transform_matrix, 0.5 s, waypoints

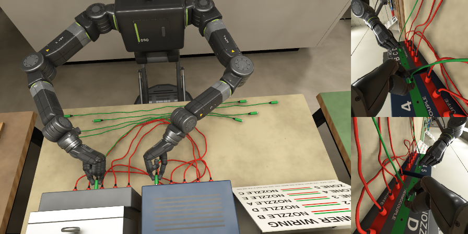R 700 -218 115, 83 1 -55, -1 100 0, 1, tips 14 35 124, 16 58 126, 7 45 62, -10 43 56, -22 42 51. L 700 -7 116, 84 -1 -55, 1 100 0, 0, tips 15 -37 125, 16 -59 126, 7 -45 62, -10 -43 55, -22 -42 51. Base. Camera 881 63 887, -47 1 -88, 6 100 -2
right matrix: -0.550 -0.005 0.835 0.700 -0.001 1.000 0.006 -0.218 -0.835 0.003 -0.550 0.115; gripper: 0.001; thumb: 0.014 0.035 0.124; index: 0.016 0.058 0.126; middle: 0.007 0.045 0.062; ring: -0.010 0.043 0.056; little: -0.022 0.042 0.051
left matrix: -0.546 0.006 0.838 0.700 0.002 1.000 -0.006 -0.007 -0.838 -0.002 -0.546 0.116; gripper: 0.000; thumb: 0.015 -0.037 0.125; index: 0.016 -0.059 0.126; middle: 0.007 -0.045 0.062; ring: -0.010 -0.043 0.055; little: -0.022 -0.042 0.051
base: 0.000 0.000 0.000

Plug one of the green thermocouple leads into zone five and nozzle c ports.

right matrix: -0.525 -0.013 0.851 0.708 -0.008 1.000 0.011 -0.218 -0.851 -0.001 -0.525 0.115; gripper: 0.000; thumb: 0.015 0.046 0.121; index: 0.017 0.047 0.122; ring: -0.010 0.043 0.055
left matrix: -0.546 0.005 0.838 0.709 0.001 1.000 -0.006 -0.005 -0.838 -0.002 -0.546 0.115; thumb: 0.016 -0.046 0.122; index: 0.017 -0.050 0.123; ring: -0.010 -0.043 0.056
